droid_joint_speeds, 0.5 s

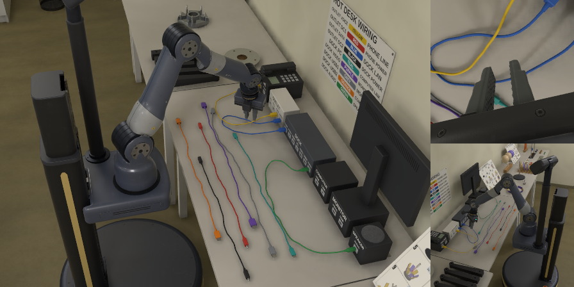R joints -17 36 86 11 46 -42, 533 176 77, 16 19 -97, 79 -61 1, 21. Torso joints 383. Base. Camera -38 -1305 1280, 21 73 -65, 96 -26 2

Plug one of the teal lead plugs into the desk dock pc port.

[0.13, -0.12, 0.27, 0.24, 0.10, -1.33, 0.81, 0.000, 0.000, 0.000, 0.000]
